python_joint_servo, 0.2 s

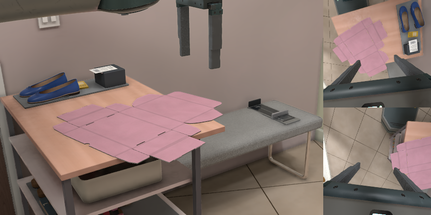R joints 96 40 -86 87 94 -98 48, 671 -266 1072, 0 0 -100, 0 100 0, 128. L joints 105 42 -94 81 100 -97 39, 683 316 1115, 0 0 -100, 0 100 0, 128. Torso joints 730. Base. Camera 178 -1142 1331, 38 85 -36, 90 -42 -5
right.servo_j([1.679, 0.697, -1.507, 1.518, 1.645, -1.706, 0.829])
right.gripper.move(0.128)
left.servo_j([1.829, 0.733, -1.648, 1.417, 1.744, -1.692, 0.687])
left.gripper.move(0.128)
torso.move(0.730)
base.move(0.000, 0.000, 0.000)

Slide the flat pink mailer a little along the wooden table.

right.servo_j([1.677, 0.696, -1.507, 1.523, 1.644, -1.705, 0.826])
left.servo_j([1.825, 0.736, -1.648, 1.426, 1.743, -1.689, 0.684])
left.gripper.move(0.124)
